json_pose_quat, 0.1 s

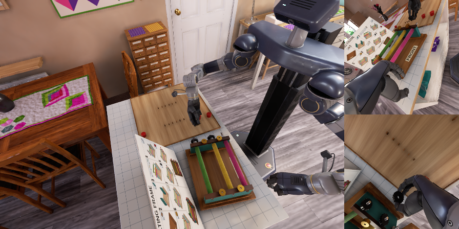R 465 -99 945, 15 89 -43, 1 -44 -90, 28, tips 15 24 124, 24 69 125, 6 66 125, -10 43 56, -22 42 51. L 384 362 962, 0 0 -100, -64 77 0, 32, tips 15 -23 124, 24 -70 125, 6 -70 125, -10 -40 66, -21 -39 59. Base. Camera 805 379 1715, -25 -60 -76, -87 49 -10
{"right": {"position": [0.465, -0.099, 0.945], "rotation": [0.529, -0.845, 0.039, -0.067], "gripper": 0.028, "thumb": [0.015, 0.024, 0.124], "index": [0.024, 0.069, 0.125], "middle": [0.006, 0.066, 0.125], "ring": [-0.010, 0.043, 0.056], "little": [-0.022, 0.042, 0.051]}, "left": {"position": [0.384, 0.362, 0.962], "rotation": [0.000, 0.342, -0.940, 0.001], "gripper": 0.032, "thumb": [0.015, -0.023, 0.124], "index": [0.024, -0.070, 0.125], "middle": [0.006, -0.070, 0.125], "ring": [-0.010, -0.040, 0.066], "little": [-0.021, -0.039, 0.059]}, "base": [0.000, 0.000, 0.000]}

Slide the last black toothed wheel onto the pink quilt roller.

{"right": {"position": [0.437, -0.081, 0.944], "rotation": [0.588, -0.802, 0.074, -0.072], "gripper": 0.013, "thumb": [0.017, 0.046, 0.118], "index": [0.022, 0.057, 0.122], "middle": [0.006, 0.058, 0.122], "ring": [-0.010, 0.042, 0.057], "little": [-0.021, 0.041, 0.051]}, "left": {"thumb": [0.016, -0.023, 0.124], "index": [0.024, -0.070, 0.126], "ring": [-0.010, -0.040, 0.067]}}
